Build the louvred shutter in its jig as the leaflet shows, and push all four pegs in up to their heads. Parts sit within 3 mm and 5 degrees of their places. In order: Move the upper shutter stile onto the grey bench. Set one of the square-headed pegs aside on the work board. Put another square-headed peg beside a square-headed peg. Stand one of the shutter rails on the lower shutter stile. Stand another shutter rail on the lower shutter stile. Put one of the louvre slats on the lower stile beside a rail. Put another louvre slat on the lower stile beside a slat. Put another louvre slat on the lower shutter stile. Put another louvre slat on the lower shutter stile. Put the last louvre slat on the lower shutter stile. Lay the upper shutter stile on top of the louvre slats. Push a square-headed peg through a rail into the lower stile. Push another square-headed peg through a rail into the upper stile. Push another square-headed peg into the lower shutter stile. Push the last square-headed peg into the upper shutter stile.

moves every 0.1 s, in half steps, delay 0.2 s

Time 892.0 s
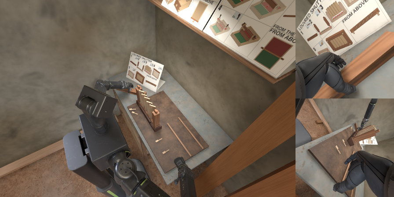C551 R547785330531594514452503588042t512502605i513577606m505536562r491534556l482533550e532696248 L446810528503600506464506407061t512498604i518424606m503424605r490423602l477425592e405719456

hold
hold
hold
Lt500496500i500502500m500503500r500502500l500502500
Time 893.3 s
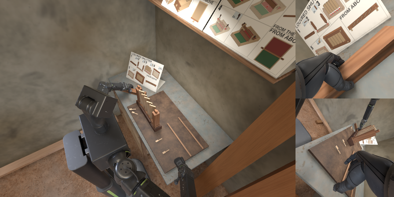C551 R547785330531594514452503588042t512502605i513577606m505536562r491534556l482533550e532696248 L446813529503600506464507407044t513490604i518433606m503432606r490433602l478427592e409722455

Lt503467491i499514497m500509497r500504499l499499500
Lt504459485i499521495m500512497r500506499
hold
Lt504460485i500523495m501514497
Lt504460484
hold
Li499523494
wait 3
L499494498
L499478498
L499456498
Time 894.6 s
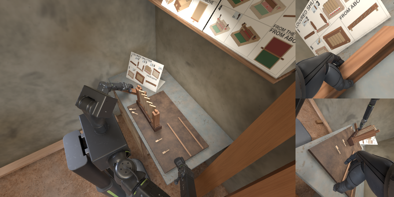C551 R547785330531594514452503588042t512502605i513577606m505536562r491534556l482533550e532696248 L446814528503600506464506407040t513486604i517434605m504433606r489433602l477426592e409722455

L503430498
L510410497500502500500
L527396496500506500500t502460484r501506499
L541388495500510500500
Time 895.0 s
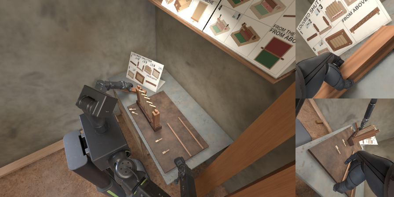C551 R547785330531594514452503588042t512502605i513577606m505536562r491534556l482533550e532696248 L446808529502600506464507407040t514486604i517434605m503434606r489434602l477426592e404718456

L554386494500514500500
L561386494500516500500
L566388494499518498500
L566388494499518498500
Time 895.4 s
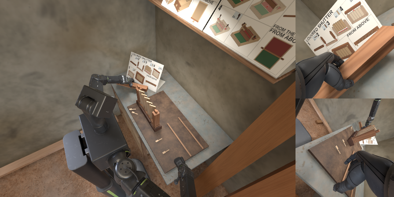C551 R547785330531594514452503588042t512502605i513577606m505536562r491534556l482533550e532696248 L452789528502600506459507409040t514486605i517434605m503434605r489434602l477426592e399705459

L564388495499518498500
L566388494500518500500
L564388490500518500500t501460484
L563390484500518500500
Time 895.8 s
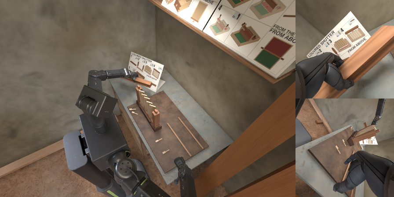C551 R547785330531594514452503588042t512502605i513577606m505536562r491534556l482533550e532696248 L464770528503600506450507414040t514486605i517434605m503434605r490434602l477426592e398698460

L558394464499518498500
L551402445499520498500
L539414420502520499500
L528428401500518500500
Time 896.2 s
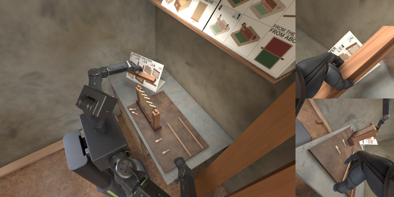C551 R547785330531594514452503588042t512502605i513577606m505536562r491534556l482533550e532696248 L476751525504600505441506420040t513486604i517434605m503434606r490434602l477426592e400695461

L519440389500518500500
L516448384499518498500
L515450383499518498500
L514452381497516499500
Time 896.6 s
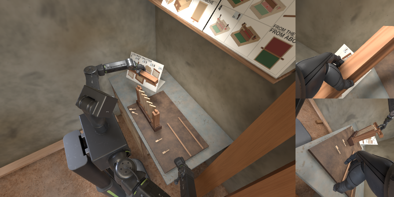C551 R547785330531594514452503588042t512502605i513577606m505536562r491534556l482533550e532696248 L482738510504600506432507427040t513486604i517434605m503434605r490434602l477426592e395688460

L514452381498516501500
L514452381498518501500
L516458380498518501500
L517468379497518499500
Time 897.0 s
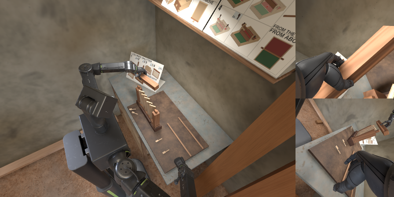C551 R547785330531594514452503588042t512502605i513577606m505536562r491534556l482533550e532696248 L484729489505600505425507435040t513486604i517434605m503434606r490434602l477426592e390681458

L520488379497518499500
L523512385497518499500
L523536396497518499500t501460484i501522495r501506499
L521552413497516499500
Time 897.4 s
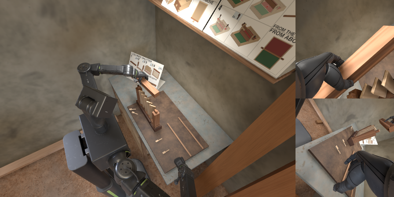C551 R547785329531594514452503588042t512502605i513577606m505536562r491534556l482533550e532696248 L487724468505600505418507443040t513486604i517434605m503434605r490434602l477426592e390680458

L516556440
L508552463500506500500
L503534482
L499514491
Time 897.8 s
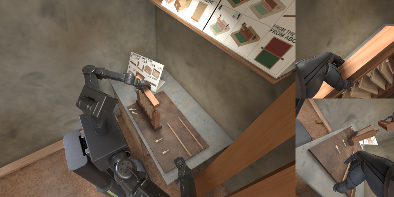C551 R547785329531594514452503588042t512502605i513577606m505536562r491534556l482533550e532696248 L491732452506600503413507451040t512486604i519434605m504433606r490433602l477426592e395688460

hold
hold
hold
hold
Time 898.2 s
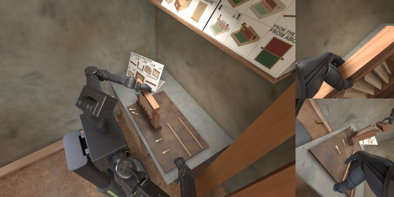C551 R547785329531594514452503588042t512502605i513577606m505536562r491534556l482533550e532696248 L492737450506600503412507452040t511486604i519434605m504433606r490433602l477426592e396690460

hold
L497498499
Lt504460484r500506499
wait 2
L496506498498498501500
L496514498
L496518498498498501500
L496514498
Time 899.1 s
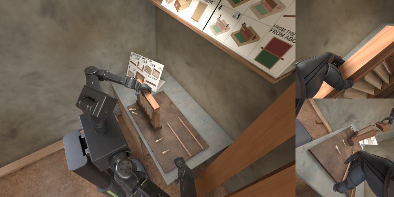C551 R547785329531594514452503588042t512502605i513577606m505536562r491534556l482533550e532696248 L492737450506600503412506452040t512486604i519434605m504433606r490433602l477426592e396690460

L498512497500498500500
L499512498
L498514501t505460483i498522494m499513496
L500514504
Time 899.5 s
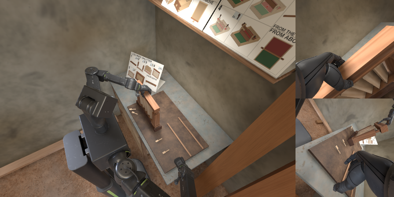C551 R547785329531594514452503588042t512502605i513577606m505536562r491534556l482533550e532696248 L492741450505600502413505451040t512486604i519434605m504433606r490433602l477426592e396691460

L499512503
L498510501
L497508499
L499506498
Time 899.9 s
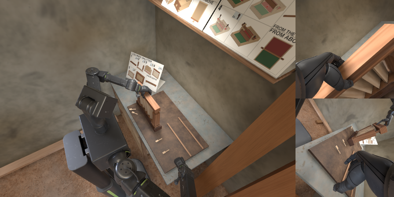C551 R547785329531594514452503588042t512502605i513577606m505536562r491534556l482533550e532696248 L492744450505600502413505451040t512486604i518434605m503433605r490433602l477426592e397693460

L499504498
L498504497
L495506496
L494508494
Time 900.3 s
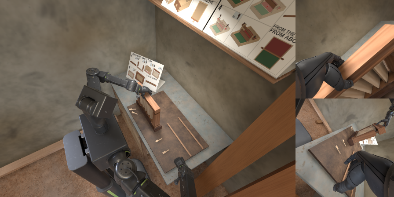C551 R547785329531594514452503588042t512502605i513577606m505536562r491534556l482533550e532696248 L492745450505600502413505451040t512486604i518434605m503433605r490433602l477426592e397693460

L495512496
L498512497
L499512498
L499510498
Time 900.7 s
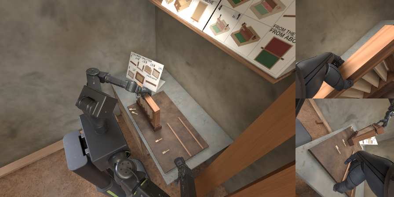C551 R547785329531594514452503588042t512502605i513577606m505536562r491534556l482533550e532696248 L492747450505600502413505451040t512486604i518434605m503433605r490433602l477426592e397694460

hold
hold
L497502499
hold
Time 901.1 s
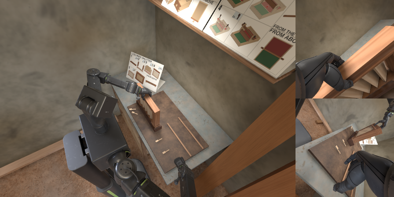C551 R547785329531594514452503588042t512502605i513577606m505536562r491534556l482533550e532696248 L492749450505600502413506451040t512486604i518434605m503433605r490433602l477426592e397695460

hold
L497504499t503478495i500511498m500507499r500503500
Lt500500501i500501500m500501500r500500501
Lt500501500i500499500m500499500r500499500l500499500
Lt500501500i500498500m500498500r500498500l500498499
Lt500501499i500498500m500498500r500498499l500497499
Lt500502499i500498500m500497500r500497500l500496499
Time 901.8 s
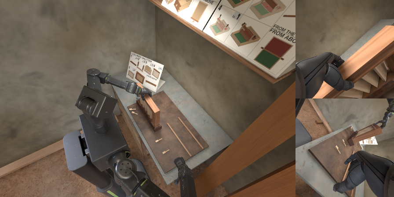C551 R547785329531594514452503588042t512502605i513577606m505536562r491534556l482533550e532696248 L492750450505600503413506451044t512489605i518432605m503432605r490431603l477426592e397695460

Lt501509499i500493500m500492500r500492500l500493497
Lt501510500i500490500m500491500r500490500l500492497
Lt501507501i500494500m501494500r500494500l500493497
Lt500502501i500499500m501500500r500499500l500497499
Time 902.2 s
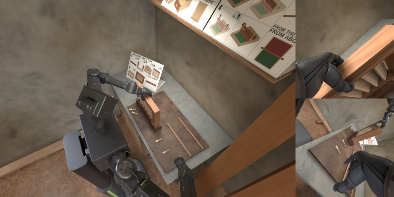C551 R547785329531594514452503588042t512502605i513577606m505536562r491534556l482533550e532696248 L492750450505600502413506451055t512494604i518427605m503426606r490425602l477421590e397695460

L496486498r500502500
L494464497t500499500l500502501
L493442495l500503502
L492432493l500504502
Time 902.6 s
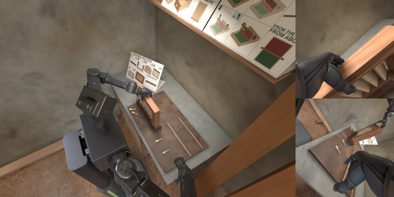C551 R547785329531594514452503588042t512502605i513577606m505536562r491534556l482533550e532696248 L491749450505600502413505451062t512498605i518424605m504424605r490423602l477417588e397695460

L493442495l500504502
L494466497
L497486499
hold
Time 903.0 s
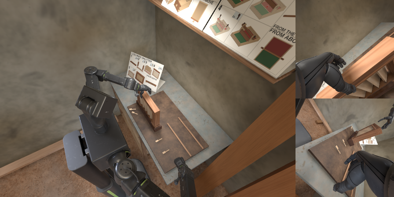C551 R547785329531594514452503588042t512502605i513577606m505536562r491534556l482533550e532696248 L490738449505600503413506451061t512498604i518424605m504424606r490423602l477421590e396690460

hold
hold
Li499500500
Lt500503500i498496500m500511497r500506499l500501501
Lt500508500i497492500m500529485r500522493l502517502
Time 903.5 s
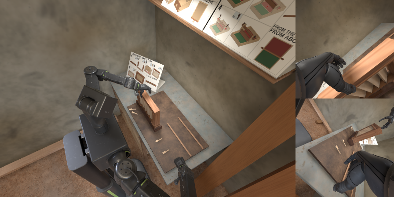C551 R547785329531594514452503588042t512502605i513577606m505536562r491534556l482533550e532696248 L490737449505600502413506451061t512498604i518424605m504424606r490423602l477422591e395689460

Lt500511499i496489499m501534469r501538475l505538492
Lt501509498i497492498m502525462r502535459l505543470
Lt500505499r502519466l503525460
Ll500506472
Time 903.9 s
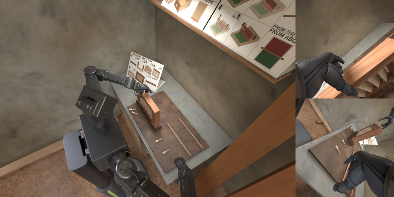C551 R547785329531594514452503588042t512502605i513577606m505536562r491534556l482533550e532696248 L490737449505600502413506451059t512507604i514413605m504457582r490456586l481452588e395689460

Lt500501500l500498487
Lr500500496l500499495
Lr500499496
hold
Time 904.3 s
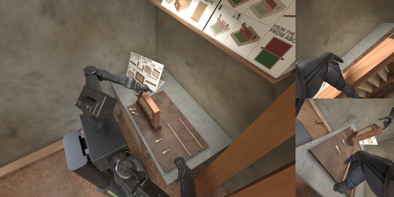C551 R547785329531594514452503588042t512502605i513577606m505536562r491534556l482533550e532696248 L490737449505600502413506451061t512510603i513411604m505463563r492467559l482467552e395689460

hold
hold
Re499500503 Le500510500
hold
Le501522497
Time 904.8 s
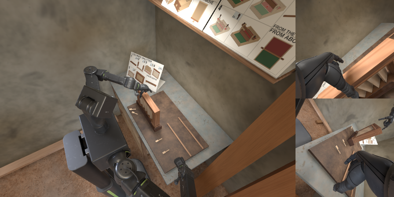C551 R547785329531594514452503588042t512502605i513577606m505536562r491534556l482533550e532696248 L490737449505600502413506451061t513510603i513411604m505463563r492466556l482467550e395689460

Le502534496
Le497548495
Le503566489
L488502500499498498500t500496501i500511502e488566484
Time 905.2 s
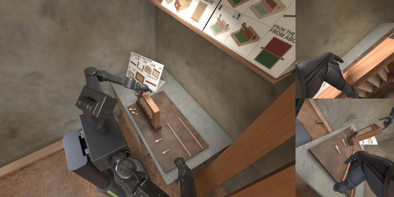C551 R547785329531594514452503588042t512502605i513577606m505536562r491534556l482533550e532697248 L490737449505600502413505451061t513510603i513411604m505463563r492466556l482467550e395692460

L469504499495494496500t500490501i500517502e466556474
L450508501494490494500t500488501i500516501e445556458
L433520504489484490500t500487500i500512500e426586429
L418540511485476486500t500489500i500512500e412610394
